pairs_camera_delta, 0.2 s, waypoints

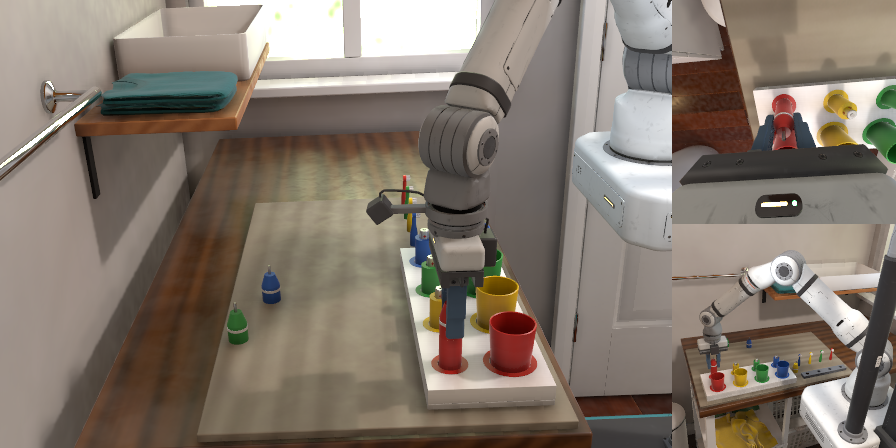R 140 115 899, 3 92 40, -1 -40 92, 26. Base. Camera 570, -4 -92 -40

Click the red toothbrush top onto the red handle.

position x=+0 y=-4 z=-1 rotation rx=-0.1 ry=+0.0 rz=+0.0 grip=-26 | base forward=+0 left=+0 turn_left=+0.0
